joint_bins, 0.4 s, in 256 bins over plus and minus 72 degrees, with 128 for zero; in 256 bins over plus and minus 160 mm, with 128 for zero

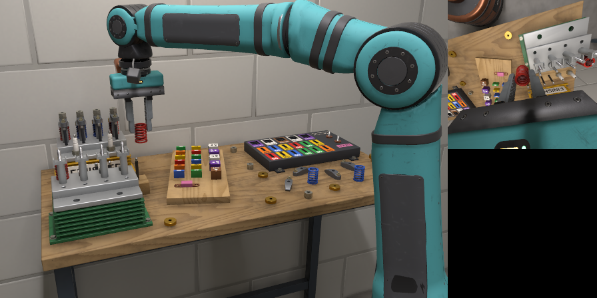R joints -28 3 88 0 89 37, 615 297 220, 0 0 -100, 15 99 0, 28. Base. Camera -335 613 531, 82 -46 -35, -49 -87 0

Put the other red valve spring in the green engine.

127 133 123 128 128 129 1 128 128 128
